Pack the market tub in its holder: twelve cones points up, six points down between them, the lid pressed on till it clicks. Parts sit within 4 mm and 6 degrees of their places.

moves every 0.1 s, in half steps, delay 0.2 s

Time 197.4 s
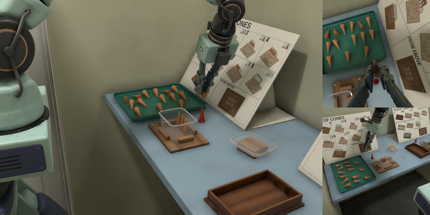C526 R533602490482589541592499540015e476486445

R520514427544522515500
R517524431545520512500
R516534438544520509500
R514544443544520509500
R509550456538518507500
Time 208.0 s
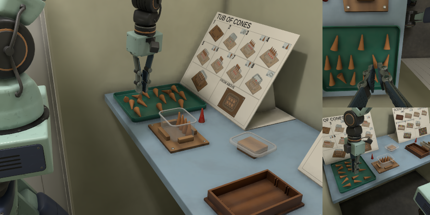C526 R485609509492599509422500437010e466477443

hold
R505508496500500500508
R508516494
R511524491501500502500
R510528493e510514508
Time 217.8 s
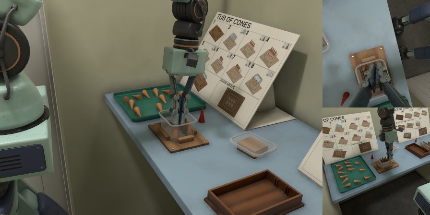C526 R513609453491598485409486460004e473474426

R500500500500500500504
hold
hold
hold
R500496500
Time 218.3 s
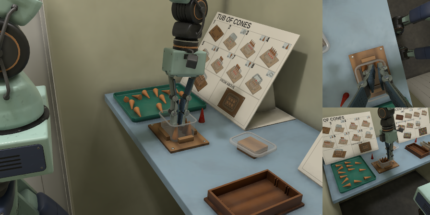C526 R513610453491598485409486460010e473474426

R500482500
R498466505
R494462531504502500500
R491468561509502500500
R489482586510502498500
R485496602510504498500
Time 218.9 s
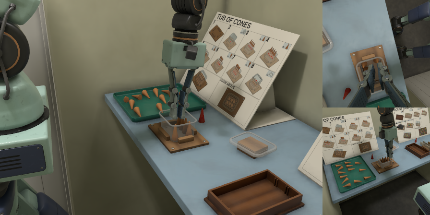C526 R512604456491599487409486460010e470471425

R482504605513504499500
R483508607513504499500
R484510604514504498500e501520541
R484512604514504498500
R484512604514504498500
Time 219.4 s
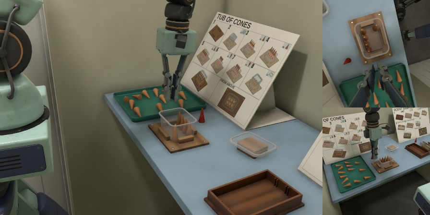C526 R508602482493600497408492462010e470474432

R485514602514504498500
R485516588513504499500
R488516574510504498500
R493518552508502498500
R496518530
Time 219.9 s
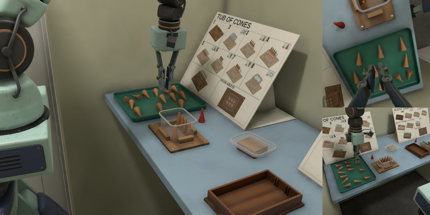C526 R503606509494599508406497465010e471481443

R499510512504502498500
R499504503
hold
hold
R505506496500500500508
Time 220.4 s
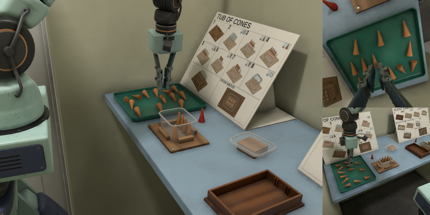C526 R502609517496599512406500467010e472484447

R507514490
R508524488
R508528488
R505532491
R501532497
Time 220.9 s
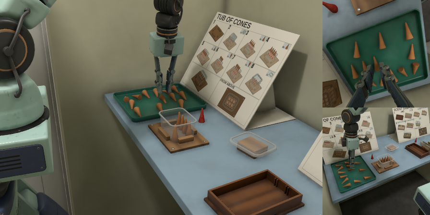C526 R503612515496599512406500467018e473485447

R498528501
R498522501
R500510500
hold
hold
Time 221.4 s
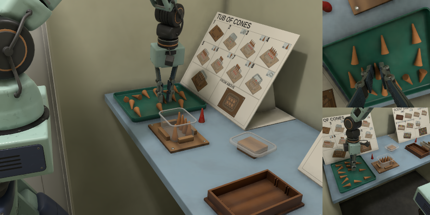C526 R504620514495599512406500467018e476489449

R500500500501500502491
hold
R500500500500500500500
R500500500
R500492500
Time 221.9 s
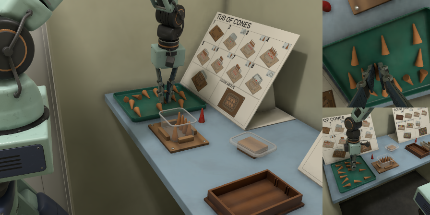C526 R504620514495599512406499467012e476489449

R501478497
R508460490490498498500
R523446478476498491500
R538444463463498486500
R551448448458498484500
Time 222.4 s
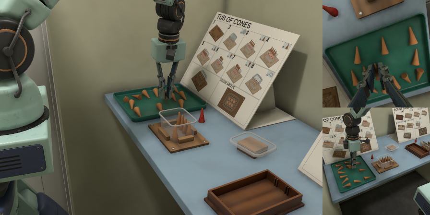C526 R505614512496600507406499466011e474487448

R562456439453498484500
R566466432452500482500
R567476430451498480500
R570482426450498481500
R570492426450498481500
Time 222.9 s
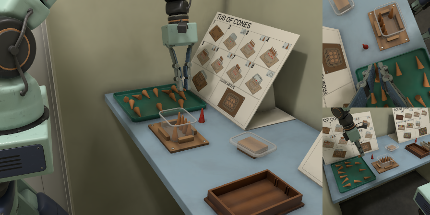C526 R520602497511594469406500465011e468489456

R570500426451498480500
R569506429453498480500
R568514427454498481500
R565526431454498481500
R559536436457496482500
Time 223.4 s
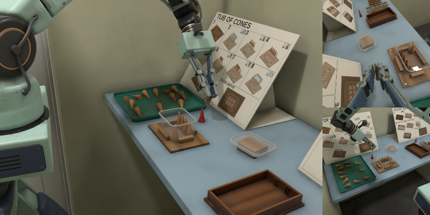C526 R538601478526569432407500464011e470504467

R548544447462496484500
R537550461470498487500
R520546477481498491500
R508536490489498496500
R501526497
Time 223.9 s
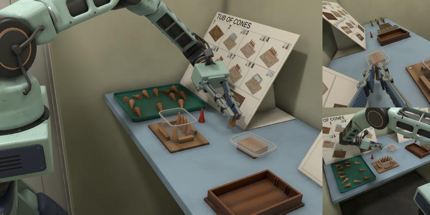C526 R550610465534540415407500463011e475530474

R502516499
R502508499
hold
hold
R500502500502500499510
hold
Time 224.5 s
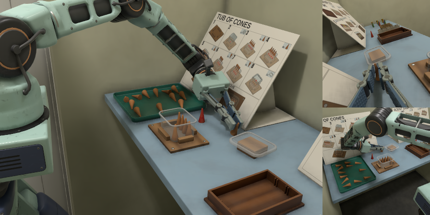C526 R551616463535536414407500462011e476538475

R500502500500500500500
hold
R500498500505500502500
R499496503516500506500
R498492501527500512500
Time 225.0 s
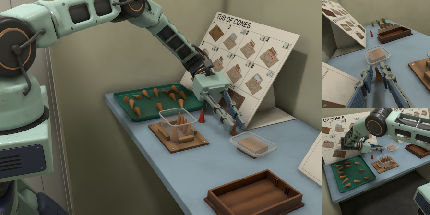C526 R551617463535536414407500462022e476538475

R500492500541500517500
R500490500549500520500
R500490500551502521500
R500490500551502521500e520402427
R500492500549500521500
